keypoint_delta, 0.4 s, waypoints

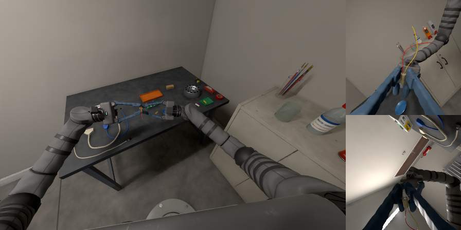R -154 414 428, -99 -15 -6, -6 67 -74, 7. L -158 379 395, 98 -1 22, 16 70 -69, 12. Camera 626, 0 73 68, 100 0 0

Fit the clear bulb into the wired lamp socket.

R498501502499501491500492501 L498500499498494512502510495
